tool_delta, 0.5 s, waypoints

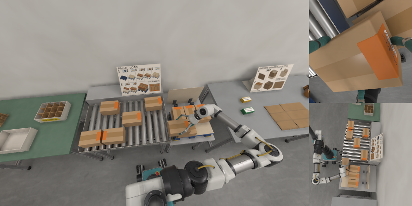R 234 944 362, -39 92 -4, 55 20 -81, 129, tips 0 -71 200, 60 36 201, -61 37 200. Base. Head -12 57. Camera 1067, 0 84 54, 100 1 0

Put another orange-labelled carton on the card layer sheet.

R622574438500500500485t500534499i457475497m543467495 B500500500
